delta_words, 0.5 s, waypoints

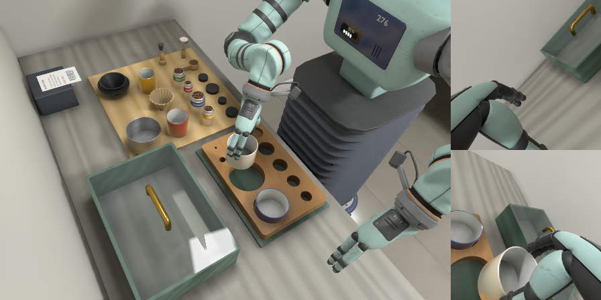R 91 603 489, -1 100 0, -49 0 -87, 68, tips 13 0 105, 18 81 106, 4 81 105. L 267 529 206, 0 100 0, 85 0 53, 81, tips 13 10 103, 18 -89 104, 3 -89 105. Base. Camera 1529, 6 79 61, 100 -8 0

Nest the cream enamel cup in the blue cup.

R right 83 down 30 near 104 ccw 6 tipright 1 close 15t500516501i500490501m500494500 L right 0 tipaway 0 B500500500
